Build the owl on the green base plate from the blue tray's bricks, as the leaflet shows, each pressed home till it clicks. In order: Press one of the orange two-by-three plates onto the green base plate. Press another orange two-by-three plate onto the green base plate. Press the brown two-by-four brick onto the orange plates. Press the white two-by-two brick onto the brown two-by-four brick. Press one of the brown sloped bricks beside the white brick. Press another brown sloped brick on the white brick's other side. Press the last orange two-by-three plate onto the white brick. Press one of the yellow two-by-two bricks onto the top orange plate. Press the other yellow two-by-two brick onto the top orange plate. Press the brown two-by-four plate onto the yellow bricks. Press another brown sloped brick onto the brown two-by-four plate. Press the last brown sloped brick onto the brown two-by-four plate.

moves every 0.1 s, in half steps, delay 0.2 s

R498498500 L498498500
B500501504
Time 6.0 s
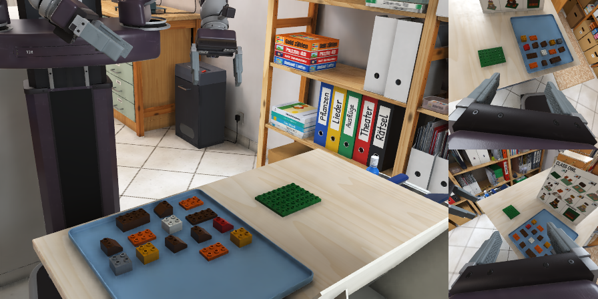C524 R453547462581558493503484401094e382453490 L497573510506578438402494483094e490459546

B501502516
B503503531
B504505545
B504507556
B504508564
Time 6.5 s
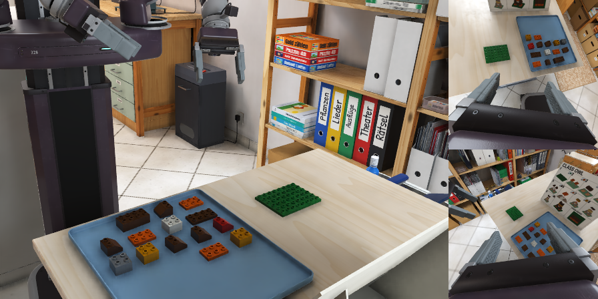C524 R461546467582558501512484402094e388453488 L501573518511578438404494474094e491459554

B505508568
B505508569
B505508567
B504507561
B504506551
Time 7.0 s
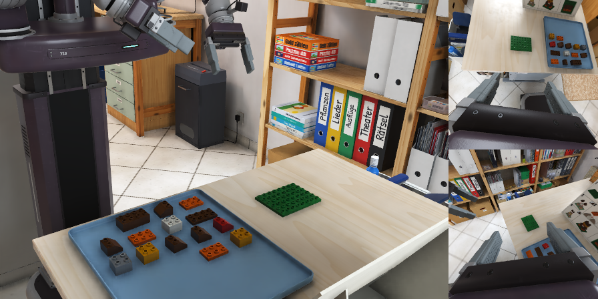C524 R484546484579558521536484408094e408453486 L509573544526578443413493451094e490459576

B503505538
B502503524
hold
hold
hold
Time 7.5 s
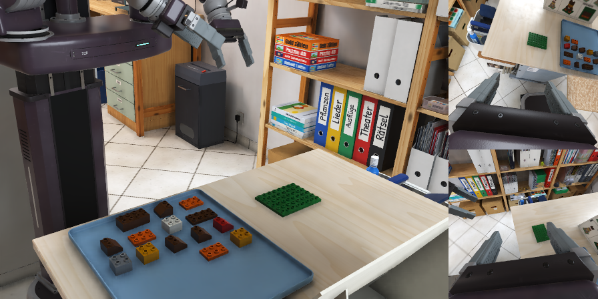C524 R493546495575558531547484413094e417453487 L511573557533578447420493440094e488459587

hold
hold
R495506491511506507467
R487512479522512511500
R484518472530518516500
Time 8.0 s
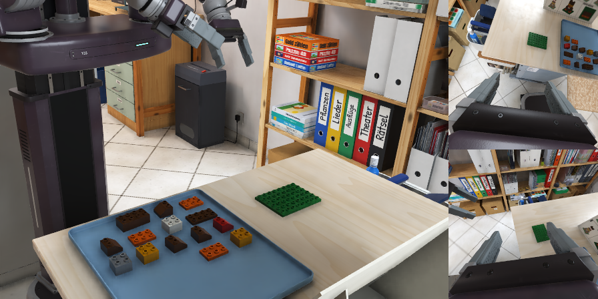C524 R492547494575558531546488412086e417453486 L510573557533578447420493440094e488459586

R482520470535520522500
R480524468538522525500
R480524466540524529500
R478524467540526533500
R478526467539524535500
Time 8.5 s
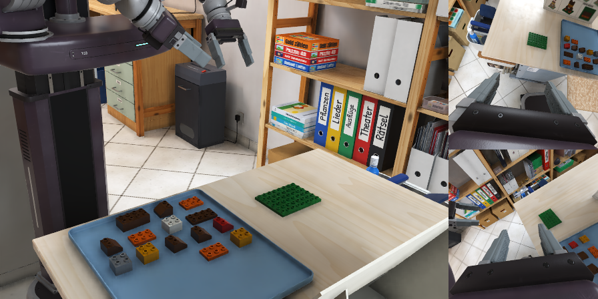C524 R488553486568563538526528408061e422455478 L510573557533578447420493440094e488459586

R477526465537524538500
R475528463533524540500
R475530461530524543500
R472532457524526545500
R468536452514528547500
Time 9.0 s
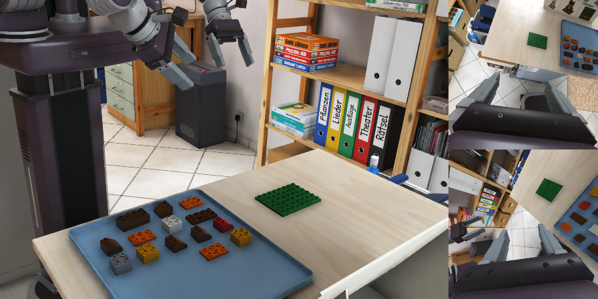C524 R481561476552571547488560421061e427458467 L511573557533578447420493440094e488459586

R467540444504528548500
R466544438489530544500
R465544434475532538500
R467540434461532529500
R470536437454532520500
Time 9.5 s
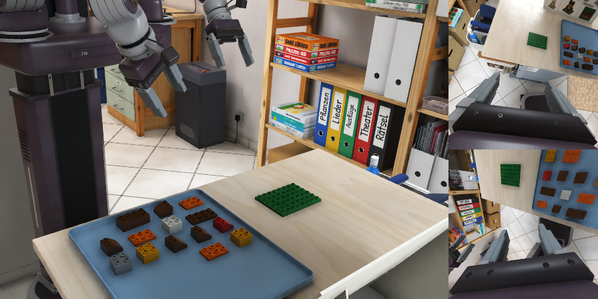C524 R473572459531589533444545431061e430460461 L511573557533578447420493440094e488459586

R474532439451532512500
R476528441448532507500
R475522447454528504500
R474518455460524501500
R477518461463522497500
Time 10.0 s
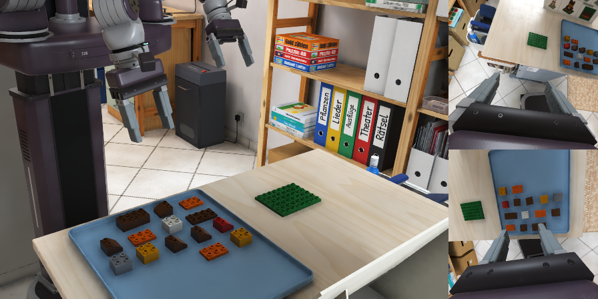C524 R467582442524596485421511440061e429463467 L511573557533578447420493440094e488459586

R479516462467522496500
R484510472475516495500
R492504487488508498500
hold
hold
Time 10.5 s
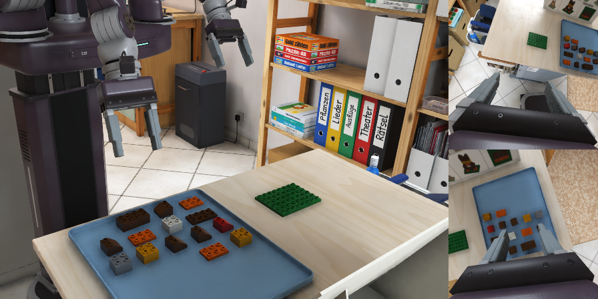C524 R463585434523588459412500452061e423473475 L510573557533578447420493440094e488459586

hold
R498504500e504504498 L498504500e500506500
R498516500e504516498 L498516500e500518500
R498530500e500530500 L498528500e500530500
R498540500e500542500 L498540498e502540502
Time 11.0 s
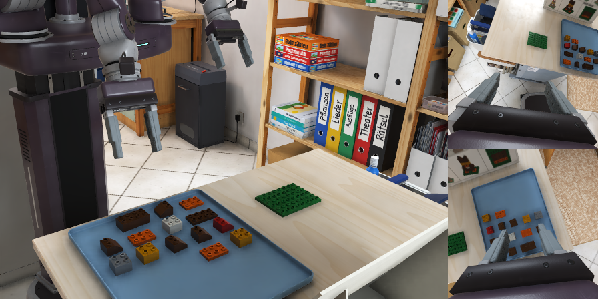C524 R463587434523588458412500452061e424475475 L510575557533578447420493440094e488461586

R498548498e500550500 L498550498e506550503
R498552498e502552500 L498550500e506552503
R500544500e500546500 L500542500e500544500
R498542500e500544502 L500542500e498542498
R498542500e500542500 L498542500e498542500
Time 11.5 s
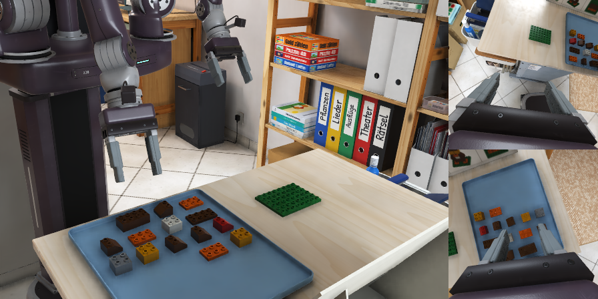C524 R463600434523588458412500452061e424488474 L511588557533578447420493440094e489474587

R498540500e500540500 L498538500e498540500
R498538500e500538500 L498536500e498538500
R498536500e500538500 L498536500e500538500
R498536500e500538500 L498538500e502540500
R500536500e500538500 L498538500e500538500
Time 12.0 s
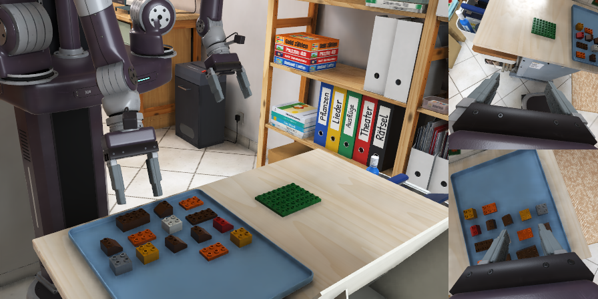C524 R463612434523588458412500452061e424499474 L510599557533578447420493440094e489485587

R500538500e500540500 L498538500e500538500
R498536500e498538500 L498534498e498536498
R498528500e498530502 L498526498e493528495
R498516500e498518502 L498516500e489518495
Re498506500 Le494506497
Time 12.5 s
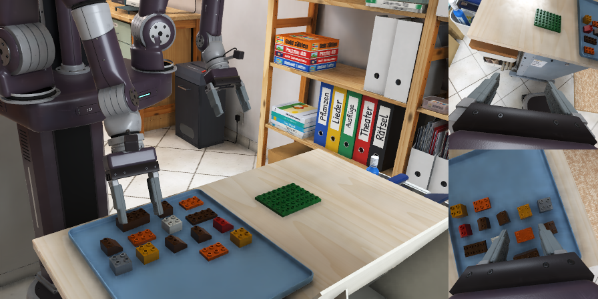C524 R463622434523588458412500452061e423509475 L510609557533578447420493440094e488495587

hold
hold
hold
hold
R502512498500490500500
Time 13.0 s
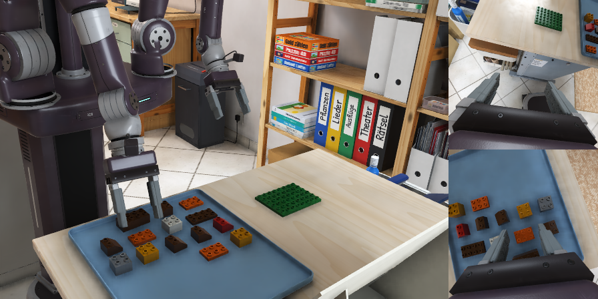C524 R463622434523588458412500452061e423510475 L510610557533578447420493440094e487496586

R506526497500480500500
R504530499500482498500
R500530502500486498500
R500524502
R500516500 L500498500
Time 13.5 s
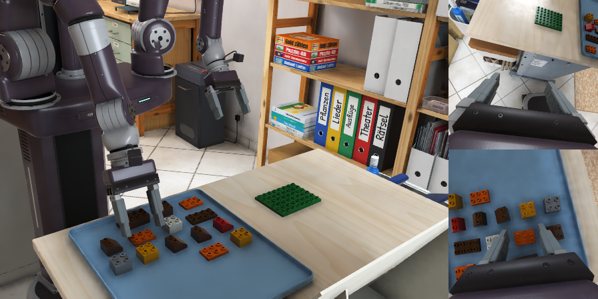C524 R464629434528588461419500441061e421517475 L510610557533578447420493440094e487496586

hold
R498502500
hold
R498498500500500500460
R498498500500500500460
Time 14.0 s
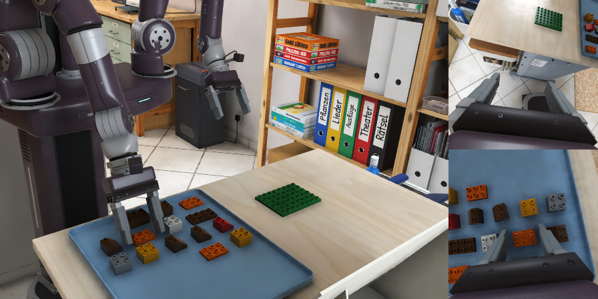C524 R464631434529588462419500441061e421520475 L510610557533578447420493440094e488496586

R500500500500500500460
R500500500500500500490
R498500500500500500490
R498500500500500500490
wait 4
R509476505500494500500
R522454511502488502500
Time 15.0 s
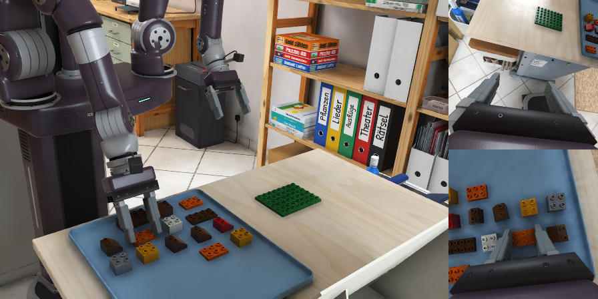C524 R464631434528588462419500441047e421519475 L510610557533578447420493440094e488496586

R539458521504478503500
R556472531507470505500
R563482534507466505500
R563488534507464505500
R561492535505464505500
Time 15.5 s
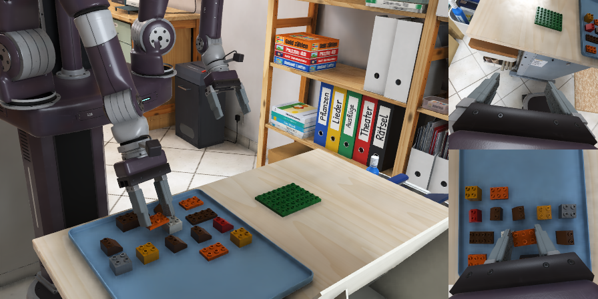C524 R474622439532590470432500427047e428510474 L510610557533578447420493440094e487496586

R559496533504464503500
R556496531504462501500
R555496533502462502500
R555498533502464502500
R555498533502464502500
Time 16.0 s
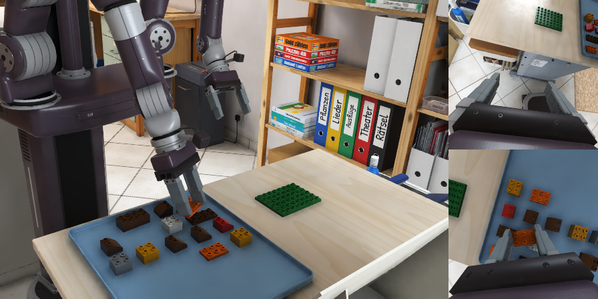C524 R492621450535593486464500407047e440508472 L511610557533578447420493440094e487496586

R554496531502464500500
R552496532500464498500
R552496532499462496500
R552496532501462496500
R554496531501464496500
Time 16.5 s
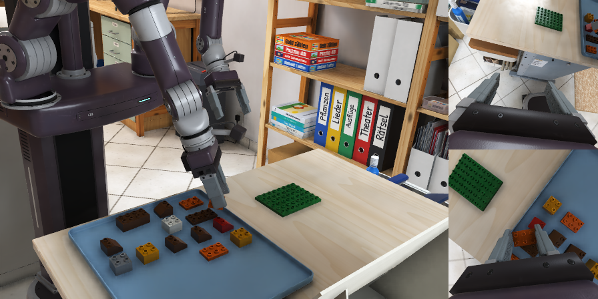C524 R505621458537593498495499400047e448511473 L511610557533578447420493440094e487496586

R555496533501464494500
R553498534503464492500
R553500534503464492500
R555500535503464492500
R557502535503464492500
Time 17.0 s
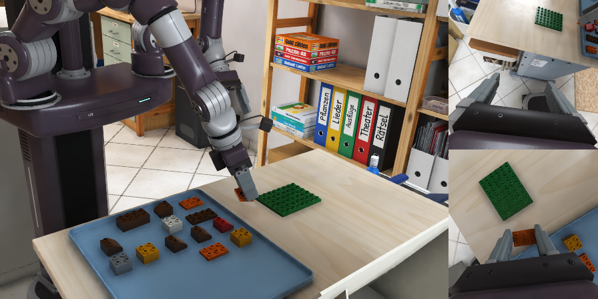C524 R520621467539591512529500404047e454519475 L511610557533578447420493440094e487496586

R557508535505466489500
R553514534505470491500
R539518523503480494500
R524520513503490496500
R511512507
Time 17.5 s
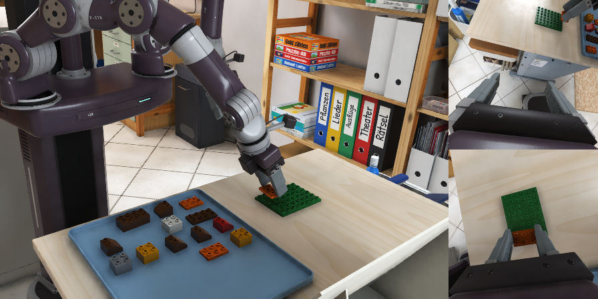C524 R535624476538589527557500418047e461532475 L511610557533578447420493440094e487496586

R502502502500500498500
hold
hold
hold
hold
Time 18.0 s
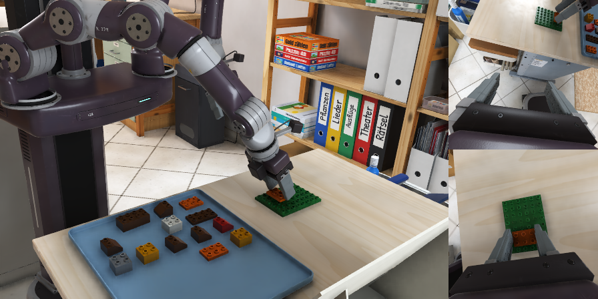C524 R537627478539588528559500419047e462534475 L511610557533578447420493440094e487496586

hold
R496496501
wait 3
R494502499
R492506499
R494506501
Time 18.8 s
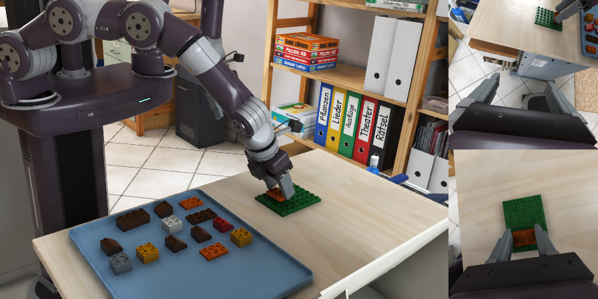C524 R537627478539588528559500419047e462534475 L511610557533578447420493440094e487496586

R496504501
R496504501498500500500
R498506500
R498510500
R498516500
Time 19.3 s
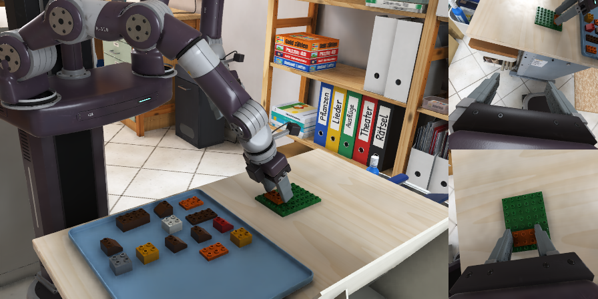C524 R536629478538588528559500419047e462535476 L511610557533578447420493440094e487496586

R496526501
R496534501500500502500
hold
hold
R496518501
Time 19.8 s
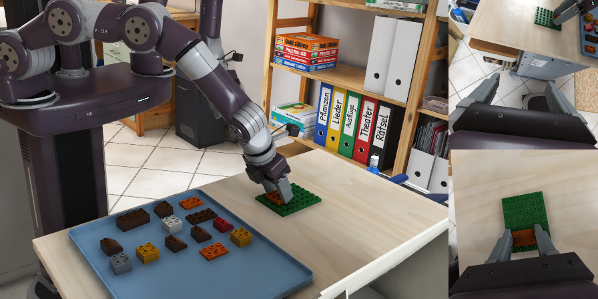C524 R536630478539588528559499419047e463537475 L510610557533578447420494440094e488496586

R496510501
R496508501
hold
hold
R496516501
R496526499
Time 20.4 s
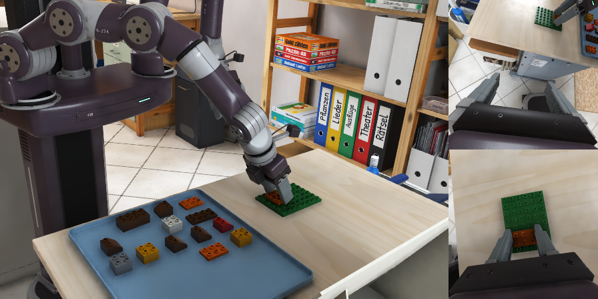C524 R536630478539588528559500419047e462536475 L510610557533578447420493440094e488496586

R496532499
R496538499
hold
hold
R496522501
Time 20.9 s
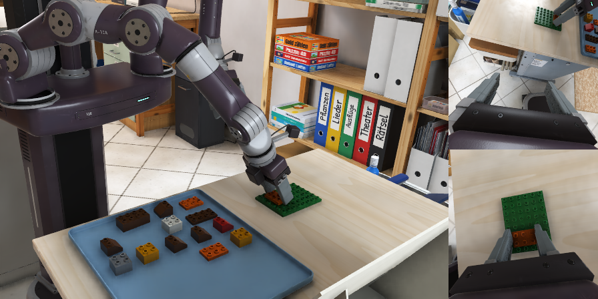C524 R536630478539587528559500419047e463537475 L510610557534578447420494440094e488496586

R496508501
R496506501
R496504501
hold
hold
R498498500500500500500
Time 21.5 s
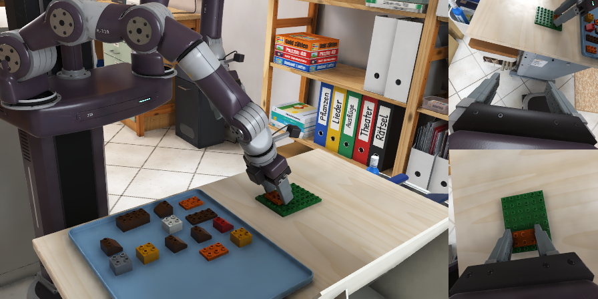C524 R536630478538588528559500419047e462536475 L511610557533578447420493440094e487496586

hold
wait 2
R498498500500500500510
R498498498500500500509
hold
R498498500
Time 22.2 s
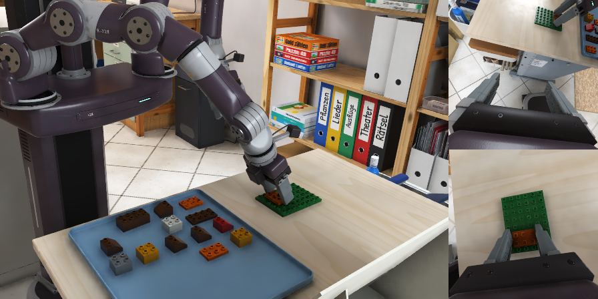C524 R536630478538588528559500419057e462536476 L511610557533578447420493440094e487496586

hold
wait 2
R498498500498500500500
R498498500498500500460
R498498500500500500460
R498498500500500500490
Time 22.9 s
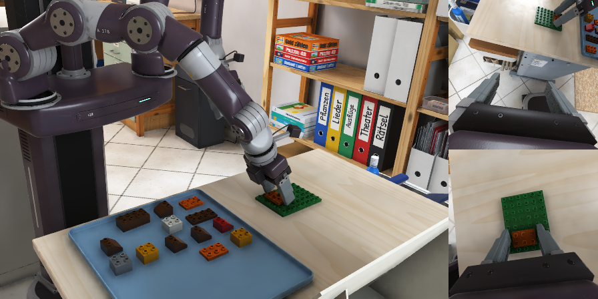C524 R536630478538588527559499419047e463536476 L511610557533578447420493440094e487496586

R498498500500500500490
R498498500500500500490
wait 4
R498510500
R498522500
R496528499
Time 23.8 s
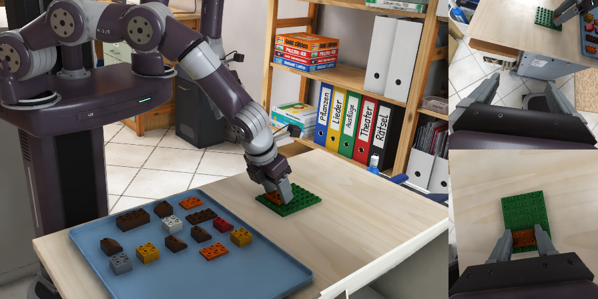C524 R537630478538588527559499419047e463536476 L510610557533578447420493440094e487496586

R496532501
R496530501500500502500
hold
R496530501497502504500
hold
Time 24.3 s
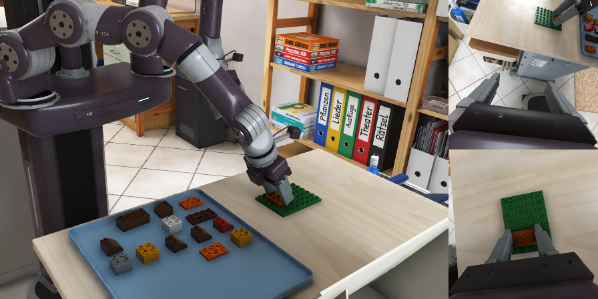C524 R537631478538588529559500419047e463538475 L510610557533578447420494440094e488496586

R496530501496500501500
R496530501496500499500
R496530501498500498500
R496530501500500498500
R496530501498502500500
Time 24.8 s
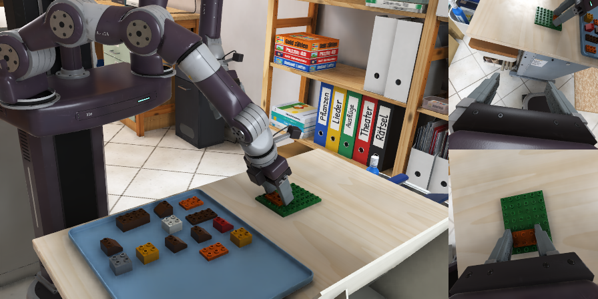C524 R537631478539588529559500419047e463538475 L510610557533578447420494440094e488496586

R496528501497502504500
R496516501
R496504501496500502500
R496502501
hold
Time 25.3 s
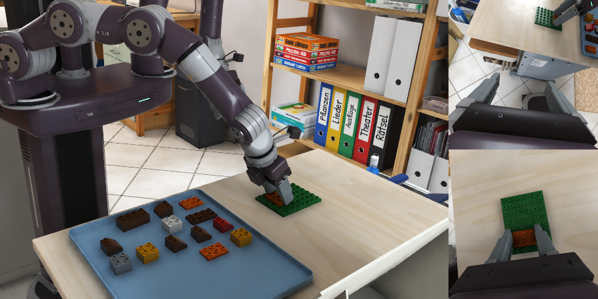C524 R537631478538588528559500419047e463537475 L511610557533578447420493440094e487496586

hold
R498498500500500500500
hold
hold
hold
R496498501500500500529
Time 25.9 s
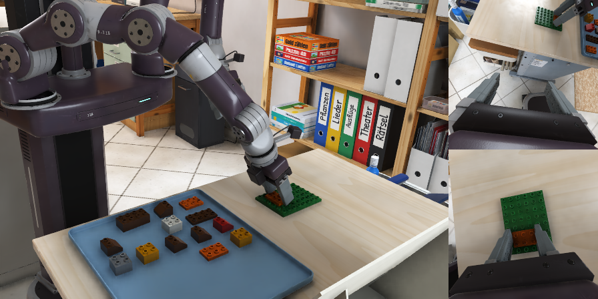C524 R537631478538588528559500419047e463537476 L511610557533578447420493440094e487496586

hold
hold
hold
hold
R498496498497500504500
R498492498491498511500
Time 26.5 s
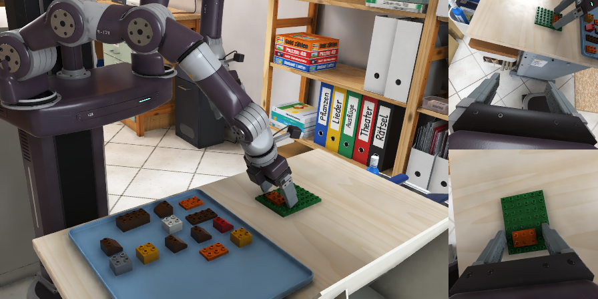C524 R537630478538588528559500419076e463536476 L511610557533578447420493440094e487496586

R496494501491498509500
R498496500
hold
hold
R498500500507500491480
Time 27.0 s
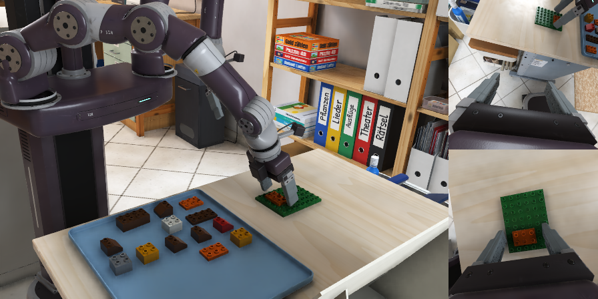C524 R537629478533592524560499420076e464536477 L511610557533578447420493440094e487496586

R498498500512500484500
R498498498508502487500
hold
hold
hold
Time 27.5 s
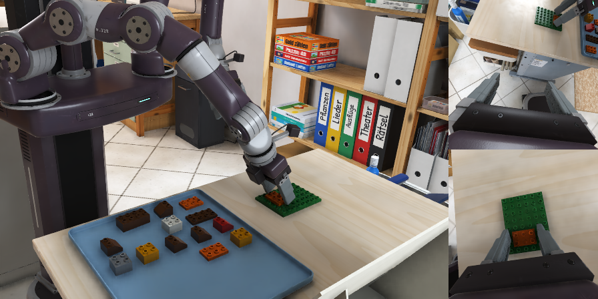C524 R537630478540587529559499419056e462536475 L511610557533578447420493440094e487496586

R496498499500500500460
R496498499500500500460
R498498500500500500460
R498498500500500500490
R498498500500500500490
R498498500500500500490
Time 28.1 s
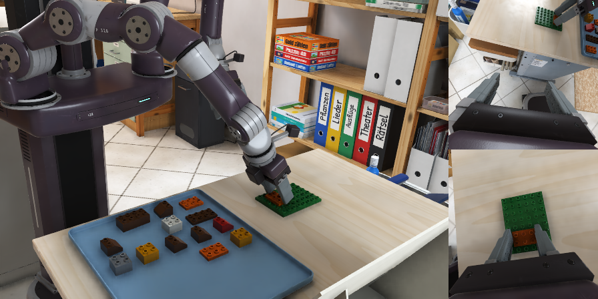C524 R537630478540587529559499419047e462536475 L511610557533578447420493440094e487496586

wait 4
R498508500
R498516500
R496526501
R496534501500500502500
R496534501
R496530501
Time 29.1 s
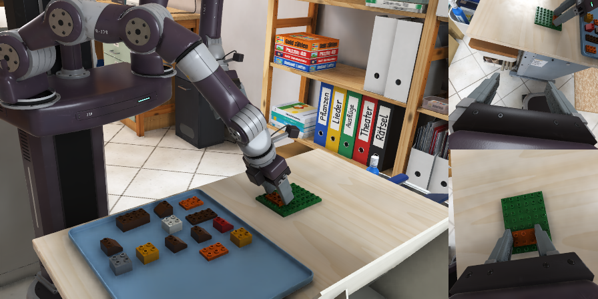C524 R537630478541587529559499420047e463537475 L510610557533578447420493440094e488496586

R496518499
R496506499
R496502499
hold
hold
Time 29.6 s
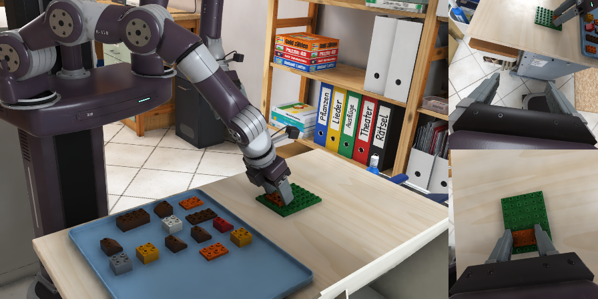C524 R537631478540587529559499420047e462537475 L511610557533578447420493440094e487496586

R496502501
R498498500500500500500
hold
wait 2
R498498500500500500514
hold
